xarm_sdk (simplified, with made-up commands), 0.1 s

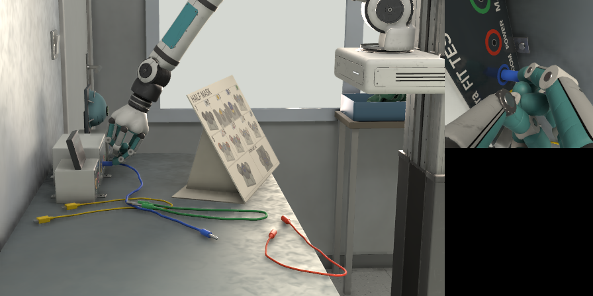R 759 -93 58, 45 3 -90, -40 90 -17, 17, tips 0 31 92, 10 -3 147, 5 11 148, 6 -3 126, 18 3 107. Base. Camera 616 1827 515, -8 -97 -22, -100 8 1
arm.set_servo_cartesian([759.5, -93.2, 58.3, -169.2, 24.3, -151.7])
arm.set_gripper_position(94)
arm.move_thumb(0.0, 31.0, 92.0)
arm.move_index(10.4, -2.6, 147.0)
arm.move_middle(4.6, 11.4, 147.9)
arm.move_ring(5.9, -3.2, 126.0)
arm.move_little(17.8, 3.4, 107.2)
base.move(0.0, 0.0, 0.0)

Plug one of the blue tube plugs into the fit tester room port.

arm.set_servo_cartesian([758.3, -93.4, 57.1, -169.4, 24.1, -151.7])
arm.set_gripper_position(121)
arm.move_thumb(0.0, 27.8, 99.8)
arm.move_index(16.4, -4.6, 147.0)
arm.move_middle(7.6, 16.4, 147.9)
arm.move_ring(7.9, -11.9, 115.9)
arm.move_little(20.7, 6.6, 97.6)
base.move(-0.1, 0.0, 0.0)
